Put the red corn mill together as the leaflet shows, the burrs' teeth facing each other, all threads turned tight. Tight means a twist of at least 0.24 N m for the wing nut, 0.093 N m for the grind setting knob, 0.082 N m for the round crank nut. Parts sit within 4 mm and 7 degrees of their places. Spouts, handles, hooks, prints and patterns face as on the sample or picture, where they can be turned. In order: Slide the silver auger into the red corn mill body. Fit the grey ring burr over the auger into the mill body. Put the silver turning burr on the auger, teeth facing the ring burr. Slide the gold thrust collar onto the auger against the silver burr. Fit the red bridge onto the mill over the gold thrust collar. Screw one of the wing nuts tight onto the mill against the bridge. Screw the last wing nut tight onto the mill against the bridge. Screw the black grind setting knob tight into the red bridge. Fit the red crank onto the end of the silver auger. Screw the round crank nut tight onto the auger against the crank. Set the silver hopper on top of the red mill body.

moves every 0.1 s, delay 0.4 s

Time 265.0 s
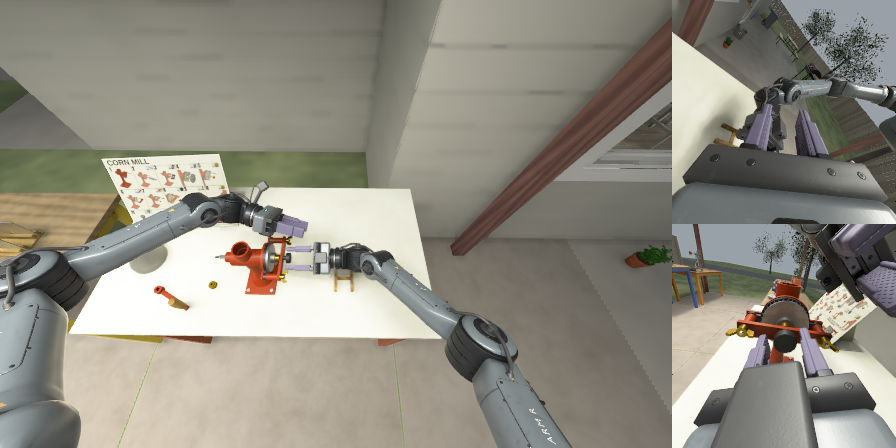C558 R463664318400500500500456590044e568624255 L479639329596515478491441420036e378595275

R500500500551501500500
R500501500550501500500
R499500500550500500500
R500499501551500500500
R500501500551500500500
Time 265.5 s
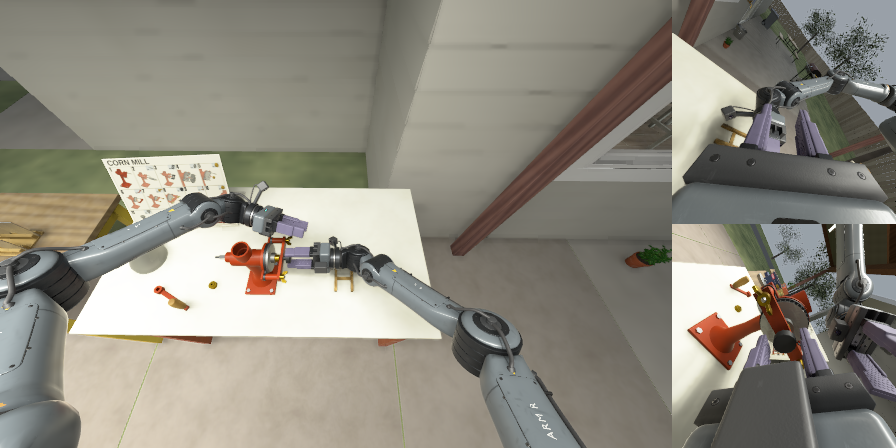C558 R463663318400500500500401515044e570620257 L479639329596515478491441420036e378595275

R500501499550500500500
R499500500550501500500
R500500501546501500500
R500500500538500500500
R500500500525500500500e491498503
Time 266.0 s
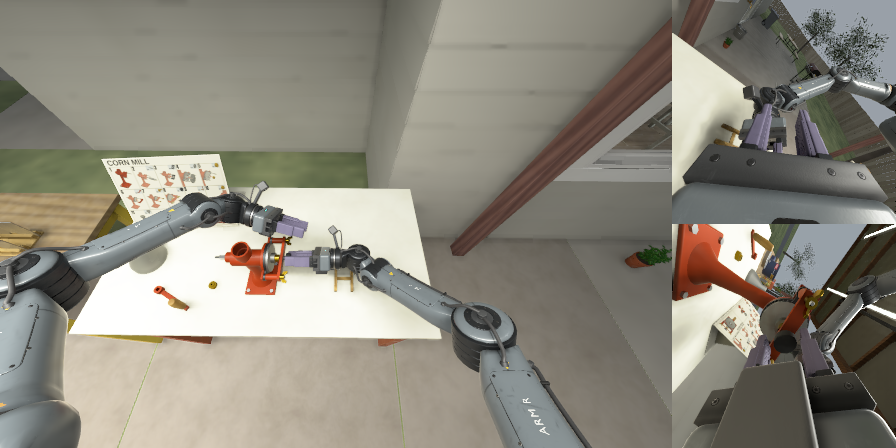C558 R463664318400500500500432427044e568617260 L479639329596515478491441420036e378595275

R500500500511500500500
hold
hold
hold
R500500500500500500460
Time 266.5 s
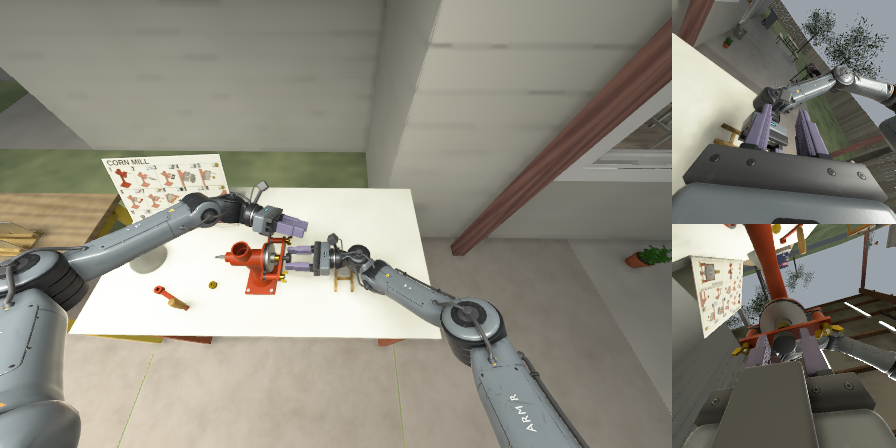C558 R463664318400500500500493400044e564615262 L479639329596515478491441420036e378595275

R500500500500500500460
R500500500500500500460
hold
R500500500500500500461
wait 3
R500500500493500500500
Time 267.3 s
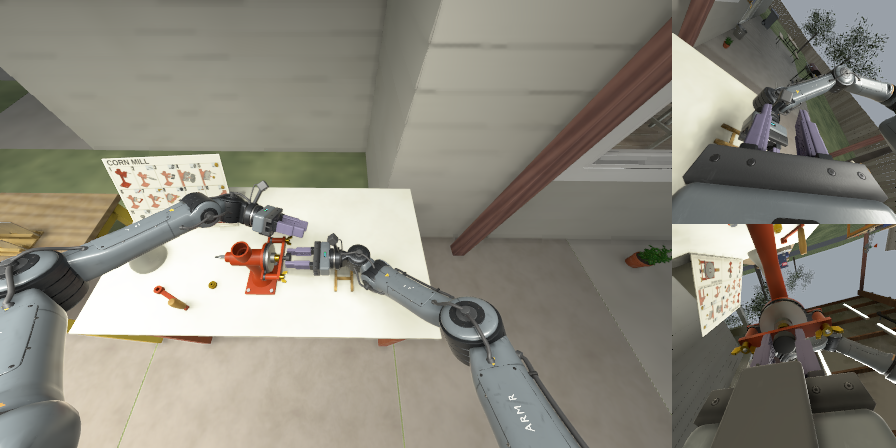C558 R463663318400500500500493400030e563615262 L479639329596515478491441420036e378594275

R500500500480500500500
R500500500465500500500
R500500500454500500500
R500500500449500500500
R500500500447500500500
R500500501447499500500
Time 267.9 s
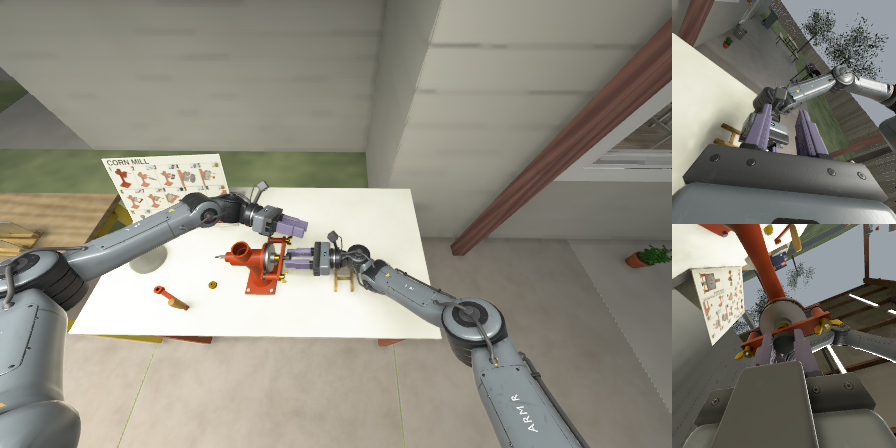C558 R463663318400500500500473404029e564615262 L479639329596515478491441420036e378594275

R500500501446499500500
R500500501446499500500
R500501501447500500500
R500501501447500500500
R500501501446499500500
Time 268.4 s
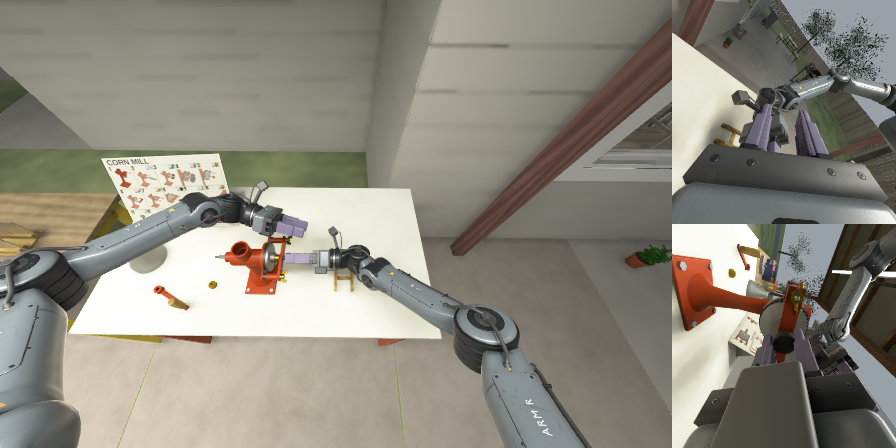C558 R463663318400499500500405469029e569618259 L479639329596515478491441420036e378594275

R500501501446499500500
R500501501446499499500
R500502501446499499500
R500502501447499500500
R500502500447498500500
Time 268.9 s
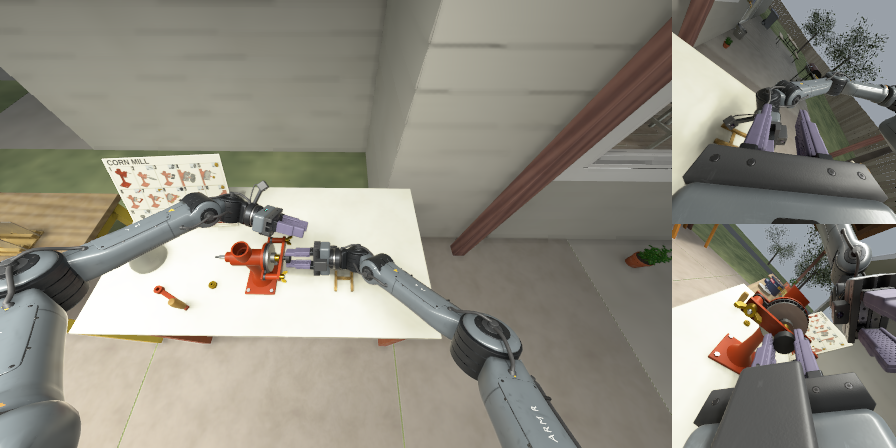C558 R463663318400499501501424565029e570622256 L479639329596515478491441420036e378594275

R500502500446498500500
R500502500446498500500
R500502500446498500500
R500501499446498501500e488498503
R500501499446498501500
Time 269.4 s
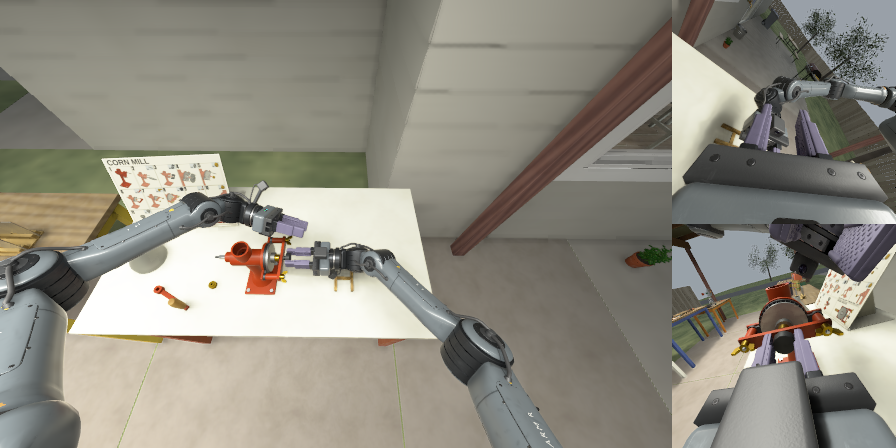C558 R463663318400499502502515599029e567626253 L479639329596515478491441420036e378594275

R500501499447498501500
R500501499447498502500
R500500499446499502500
R500500499446499502500
R500500499447499502500
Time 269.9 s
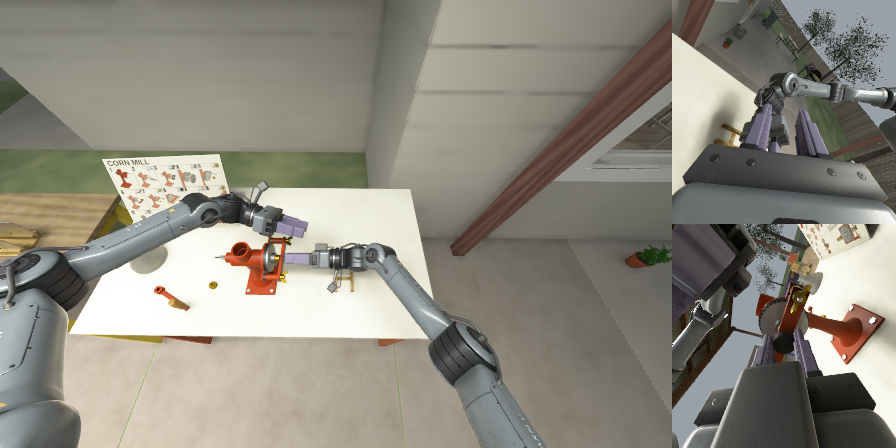C558 R463664318400501502502592538029e562628252 L479639329596515478491441420036e378595275

R500500499447500502500e487495505
R500499499447500502500e492498502
R500499499446500501500
R500499499451500501500
R500499500460500501500
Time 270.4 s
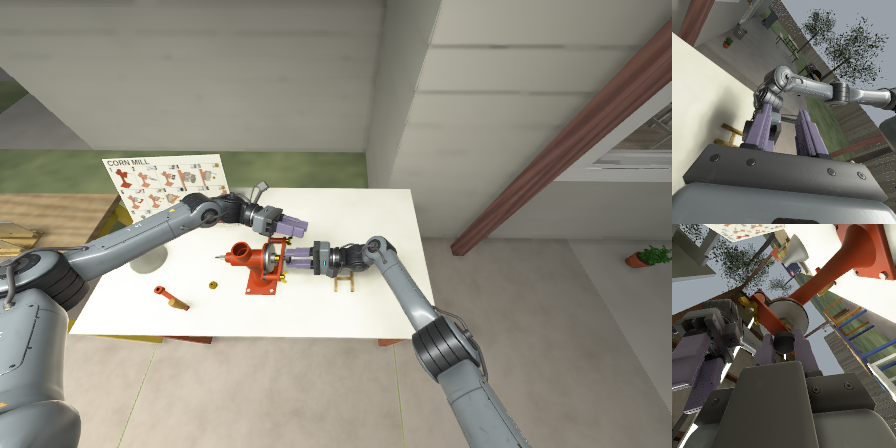C558 R463664318400501500501581442029e553626255 L479639329596515478491441420036e378595275

R500499500473500501500
hold
R500499500498500501500
hold
hold
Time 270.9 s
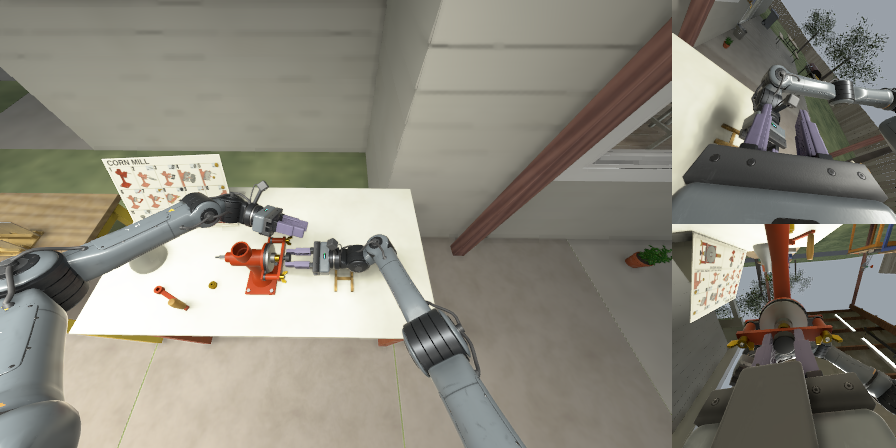C558 R463664318400500500500507400029e547622258 L479639329596515478491441420036e378594275

hold
R500499500500500500515
hold
hold
hold
hold
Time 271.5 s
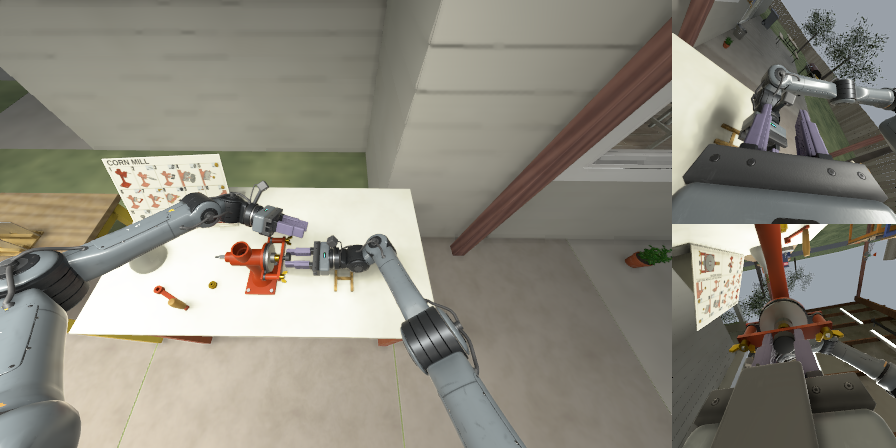C558 R463664318400500500500501400029e546620259 L479639329596515478491441420036e378594275

hold
hold
hold
hold
hold
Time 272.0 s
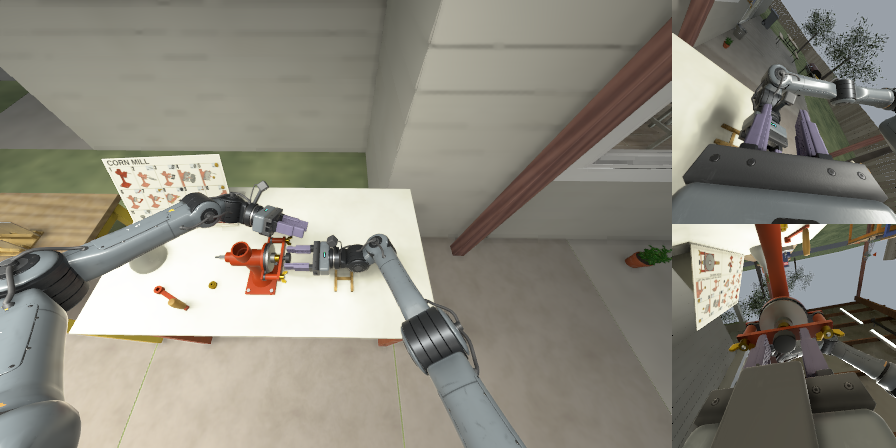C558 R462663318400500500500501400044e546620258 L479639329596515478491441420036e378595275

R501500500507500500500
R501500500520500500500e502502499
R500500500533500500500e502502499
R500500500543501500500
R500500500549501500500
R500501499551500500500
R500500500551500499500
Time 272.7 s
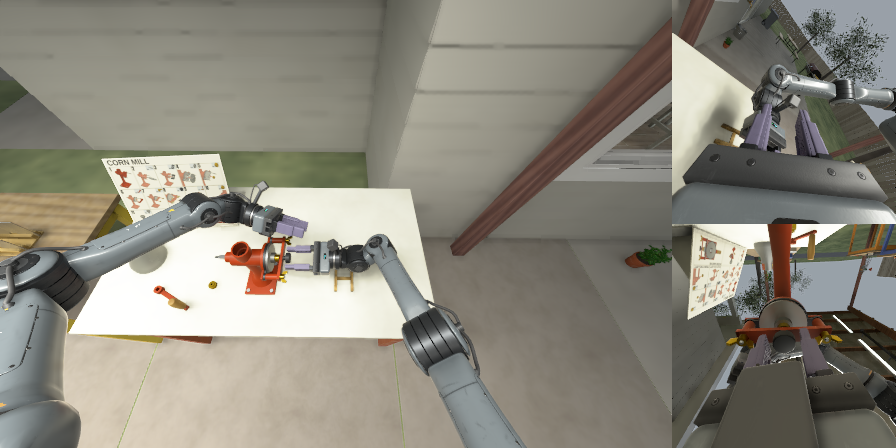C558 R463664318400500500500522402044e547621258 L479639329596515478491441420036e378595275

R500499501551501499500
R501501500550501500500
R500500500551500500500
R500499501551500500500
R500500500551500500500
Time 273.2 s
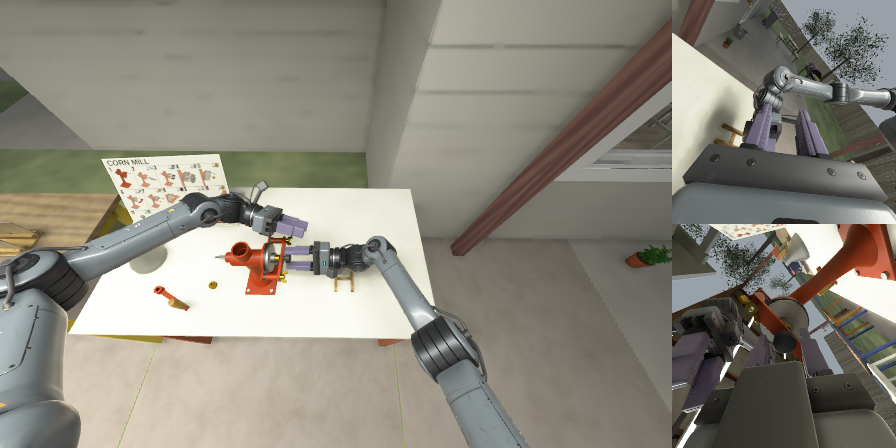C558 R463664318400500500500591459044e552626255 L479639329596515478491441420036e378595275

R500501500551501499500
R500500500551501499500
R500500500550500500500
R500500500550500500500
R500500501551501500500
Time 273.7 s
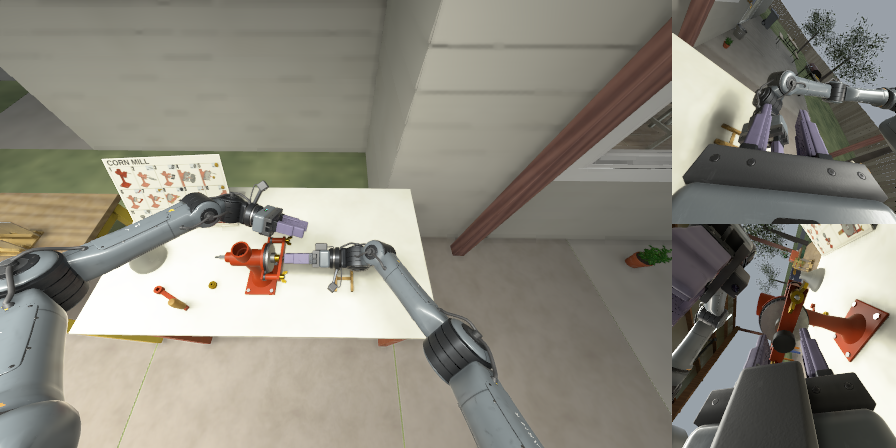C558 R463664318400500500500585552044e559627254 L479639329596515478491441420036e378595275

R500500500551501500500
R500500500551500499500
R501500500550500499500
R500500500550501500500
R500501500551501500500
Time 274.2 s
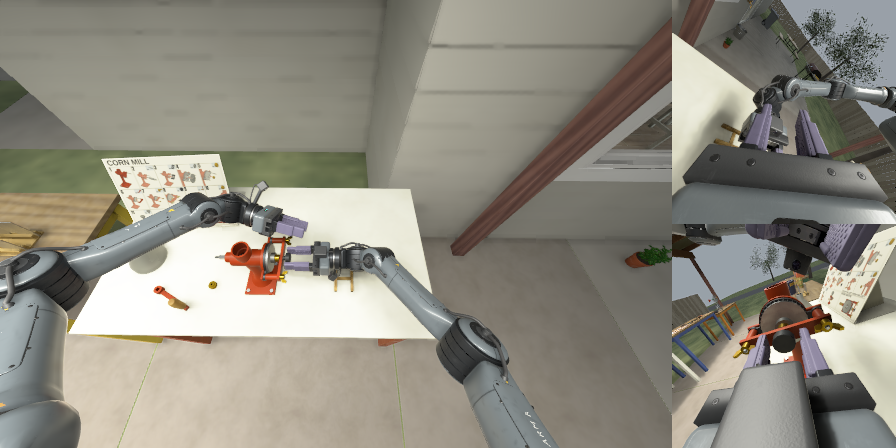C558 R463664318400500500500505600044e565626254 L479639329596515478491441420036e378594275

R500501500551500500500
R500500500551500500500
R500499500550500500500
R500500500550501500500
R500500500551501500500
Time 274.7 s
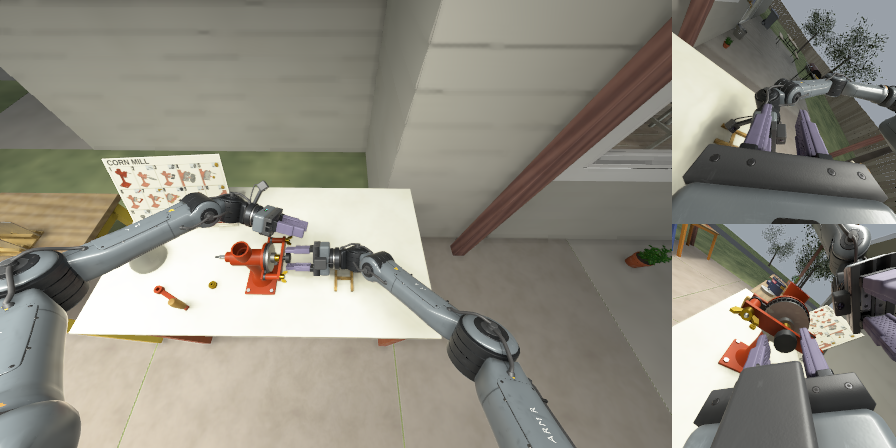C558 R463664318400500500500420560044e569623256 L479639329596515478491441420036e378594275

R499501500551500500500
R500500500550500500500
R500500500551500500500e493492506
R500500500551500500500
R499500501550500500500
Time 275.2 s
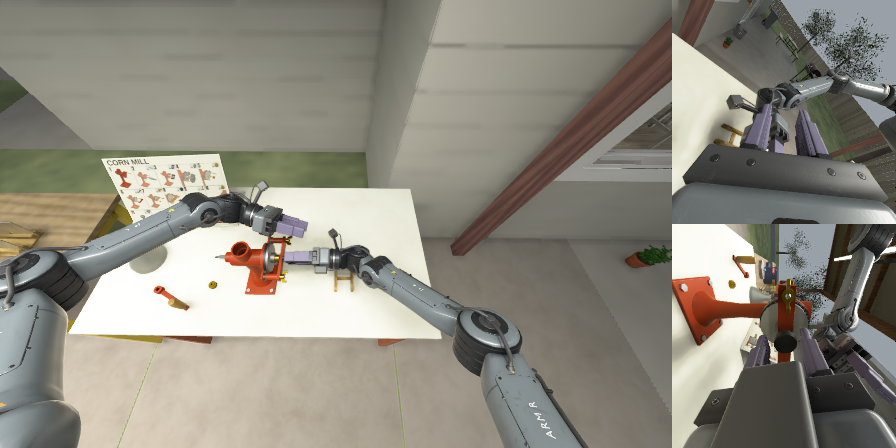C558 R463664318400500500500405469044e570620258 L479639329596515478491441420036e378595275

R500500500546501500500
R500500500538501500500
R500500500525500500500
R500500500511500500500
hold
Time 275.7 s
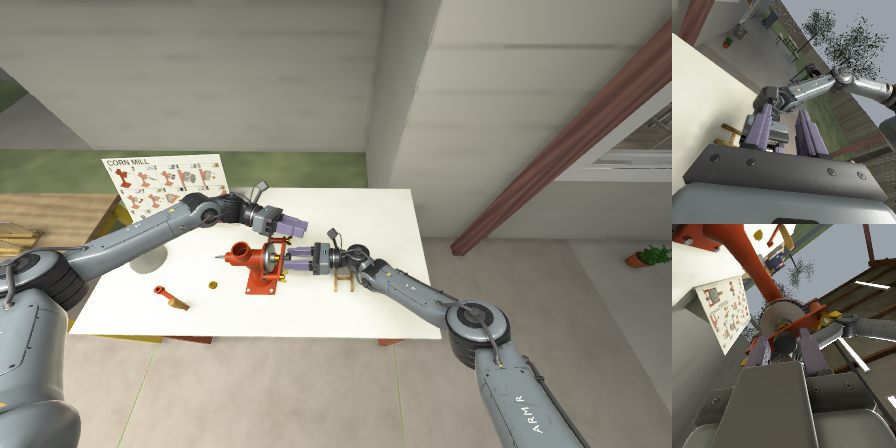C558 R463664318400500500500471404044e566616261 L479639329596515478491441420036e378595275

hold
hold
R500500500500500500460
R500500500500500500460
R500500500500500500460
hold
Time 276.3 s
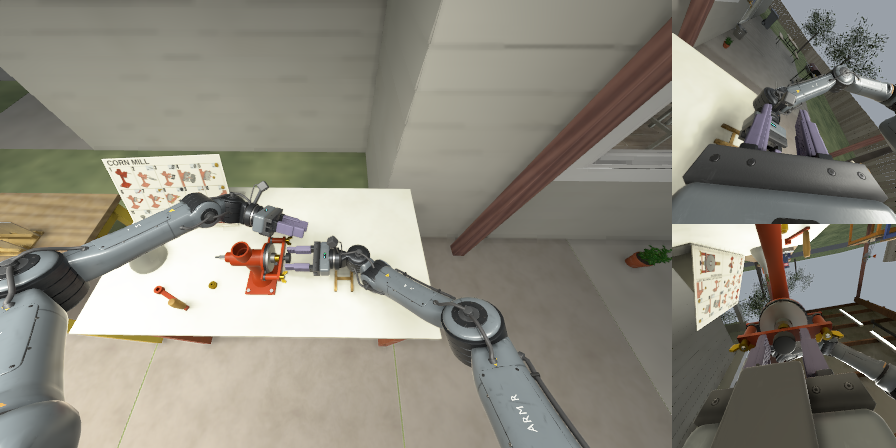C558 R463664318400500501499502400044e564616261 L479639329596515478491441420036e378595275

R500500500500500500461
hold
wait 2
R500500500492500500500
R499500500480499500500
R499500500467500500500
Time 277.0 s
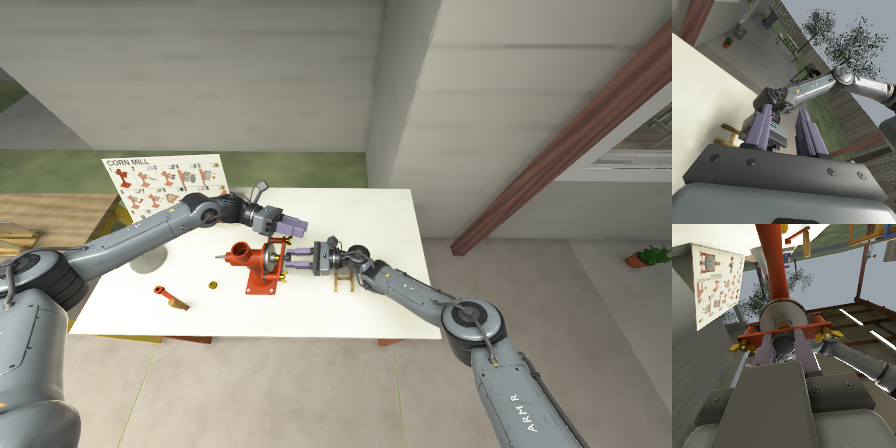C558 R463664318400500501499502400029e564616261 L479639329596515478491441420036e378595275

R499500500455500500500
R500500500449499501500
R500500501448499500500
R500500501448499500500
R499500501448500501500
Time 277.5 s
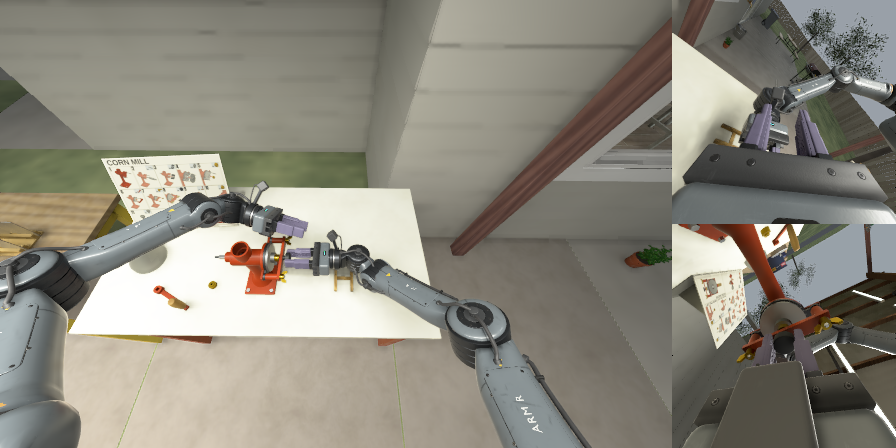C558 R463664318400500501499465406029e566616261 L479639329596515478491441420036e378595275

R499500501447500500500
R499500502447500500500
R500501502448500500500
R500501502447500500500
R500501502447500500500
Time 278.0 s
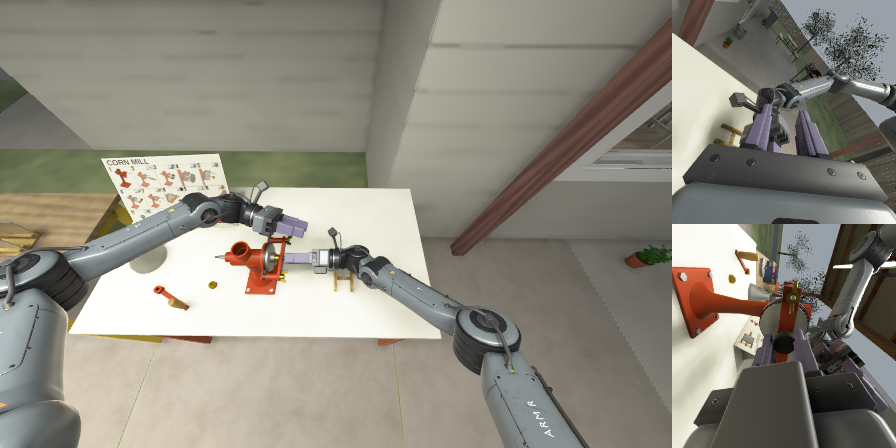C558 R463664317400500500500403477029e569619258 L479639329596515478491441420036e378595275

R500502502448500499500
R500502501448500499500
R500502501447499499500
R500503501447499499500e493502500
R500503501447499499500
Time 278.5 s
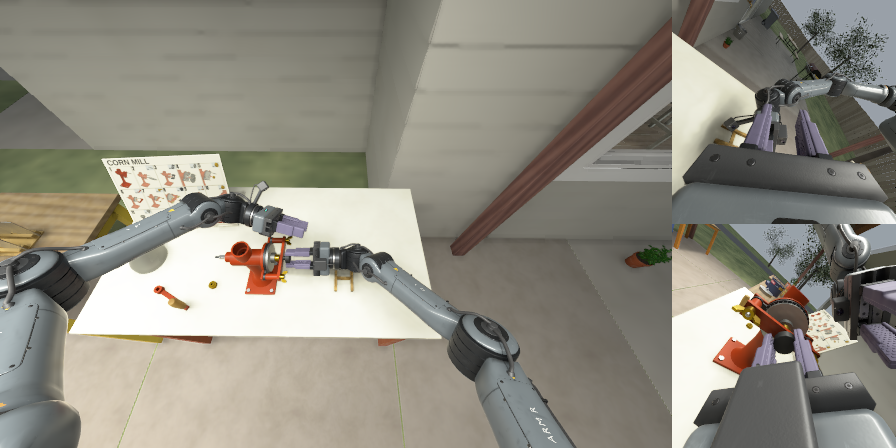C558 R463663317400499500501428570029e569623256 L479639329596515478491441420036e378595275

R500503500447498499500
R500503500447498500500
R500503499447498500500
R500502499447498500500
R500502499447498501500
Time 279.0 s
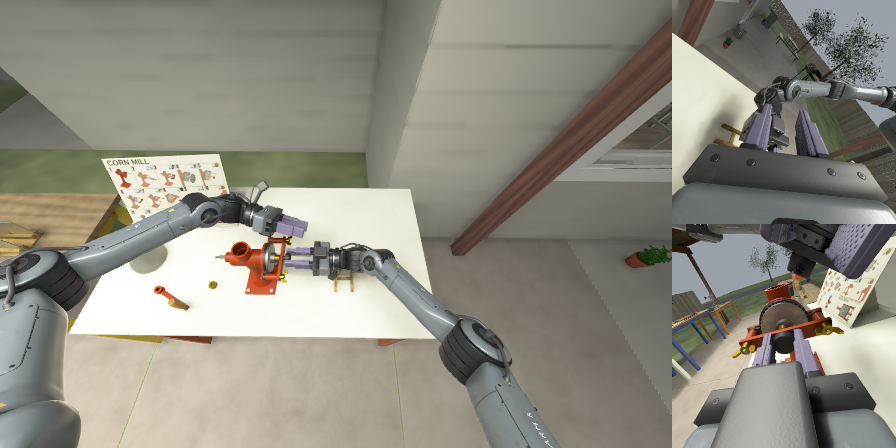C558 R463663318400499502501519598029e566626253 L479639329596515478491441420036e378595275

R500502499447498501500
R500502498447498501500
R500501498448499502500
R500501498452499502500
R500500498461499501500
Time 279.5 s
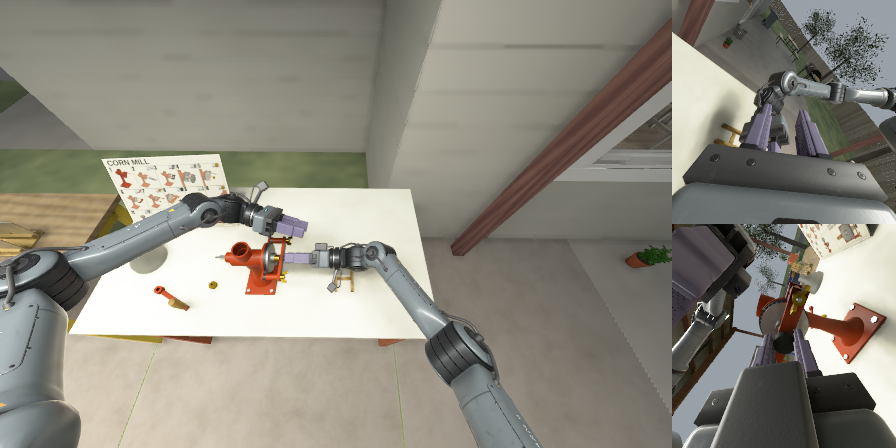C558 R462663318400501502501593537029e560628253 L479639329596515478491441420036e378595275

R500500498474499501500
R500500498488500501500
Re502502499
hold
hold
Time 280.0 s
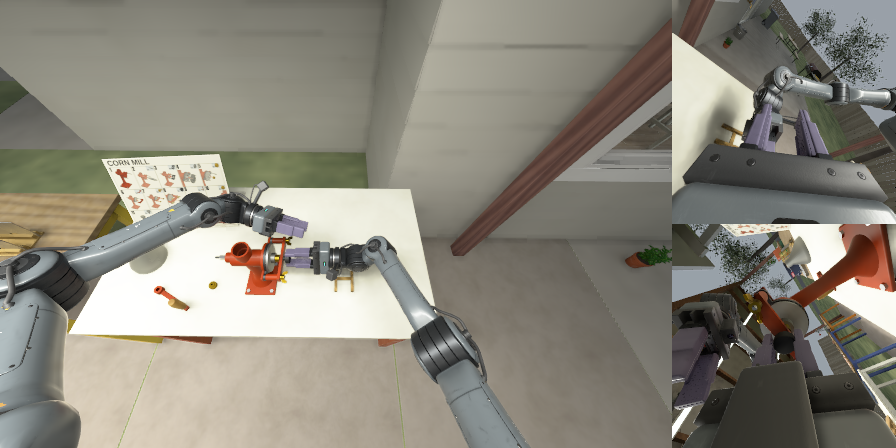C558 R462664318400501500500589454029e552626255 L479639329596515478491441420036e378595275

hold
R500499499489500501500
R500499499475500501500e496499502
R500499499464499501500e499499501
R500499499458499501500
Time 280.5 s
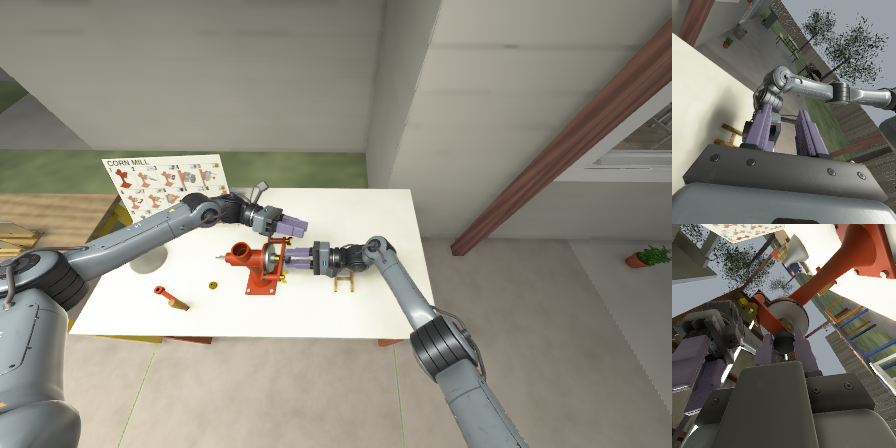C558 R462664318400501501500586449029e552625255 L479639329596515478491441420036e378595275

R500499499461500501500
R500499500469500501500
R500499500483500501500
hold
hold
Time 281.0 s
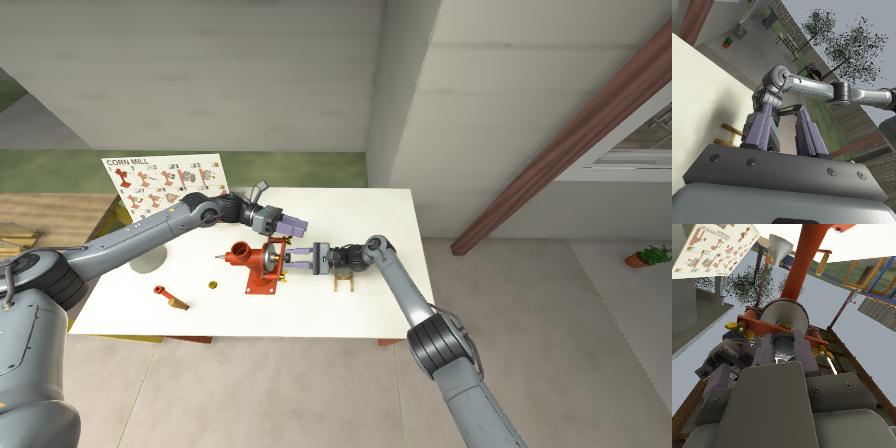C558 R462664318400500500500544410029e550624256 L479639329596515478491441420036e378594275

R500499500500500500515
Re502501499
hold
hold
hold
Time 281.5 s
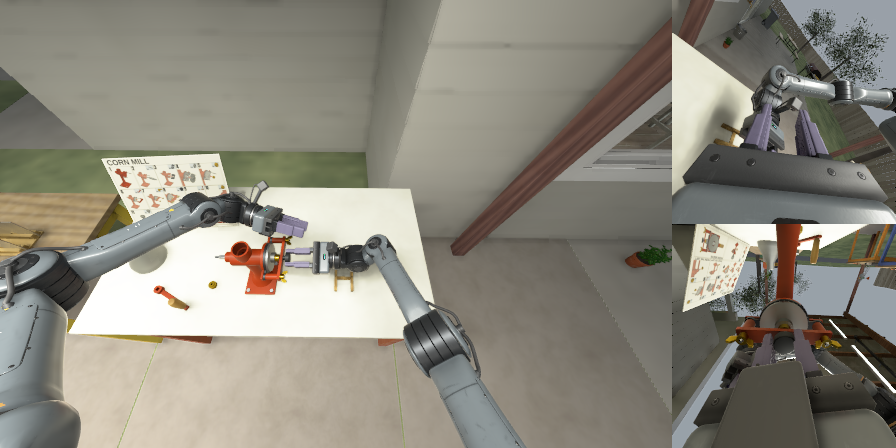C558 R462664318400500500500524403029e548622257 L479639329596515478491441420036e378594275

hold
hold
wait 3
R501500500502500500500
R501500500513500500500
R500500500527500500500
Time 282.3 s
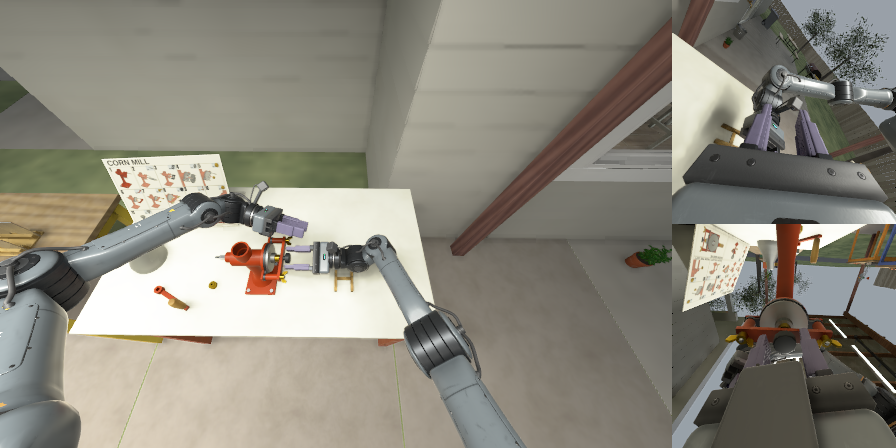C558 R462664318400500500500524403044e548623257 L479639329596515478491441420036e378595275

R500500500539500500500
R500500500548500500500
R500500500552500500500
R500501500552501500500
R500500500552501500500
R500500499552500499500
